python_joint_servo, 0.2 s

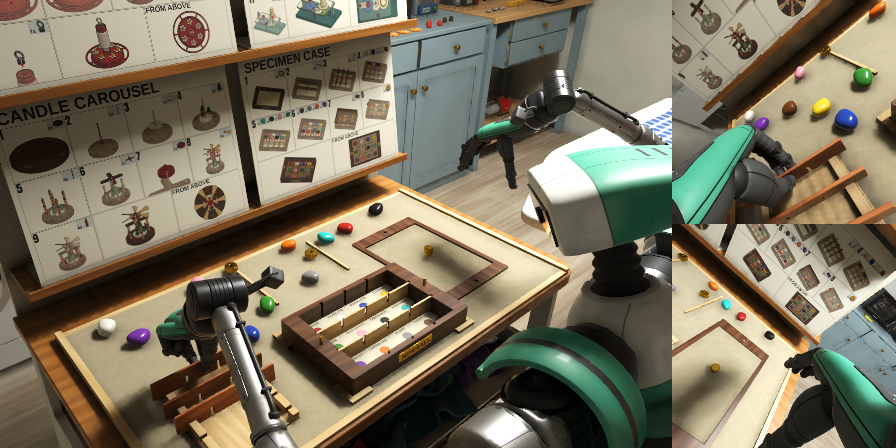R joints 145 73 -83 120 91 -92 47, 497 -255 185, 2 1 -100, 100 1 2, 96, tips 15 -12 123, 21 106 124, 4 106 125, -13 107 122, -28 104 102. L joints 92 82 -53 103 82 -72 16, 586 401 48, 0 -1 -100, -100 8 0, 0, tips 15 -39 124, 24 -53 126, 6 -54 125, -10 -40 61, -21 -39 56. Torso joints 80. Base. Camera -51 763 709, 60 -62 -50, -72 -70 1
right.servo_j([2.537, 1.274, -1.454, 2.097, 1.582, -1.614, 0.819])
right.gripper.move(0.096)
right.move_thumb(0.015, -0.012, 0.123)
right.move_index(0.021, 0.106, 0.124)
right.move_middle(0.004, 0.106, 0.125)
right.move_ring(-0.013, 0.107, 0.122)
right.move_little(-0.028, 0.104, 0.102)
left.servo_j([1.604, 1.435, -0.928, 1.803, 1.426, -1.250, 0.283])
left.gripper.move(0.000)
left.move_thumb(0.015, -0.039, 0.124)
left.move_index(0.024, -0.053, 0.126)
left.move_middle(0.006, -0.054, 0.125)
left.move_ring(-0.010, -0.040, 0.061)
left.move_little(-0.021, -0.039, 0.056)
torso.move(0.080)
base.move(0.000, 0.000, 0.000)

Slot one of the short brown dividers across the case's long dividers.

left.servo_j([1.654, 1.400, -0.884, 1.779, 1.453, -1.336, 0.239])
left.move_thumb(0.017, -0.054, 0.119)
left.move_index(0.022, -0.045, 0.123)
left.move_middle(0.006, -0.048, 0.122)
left.move_ring(-0.010, -0.041, 0.058)
left.move_little(-0.021, -0.039, 0.054)
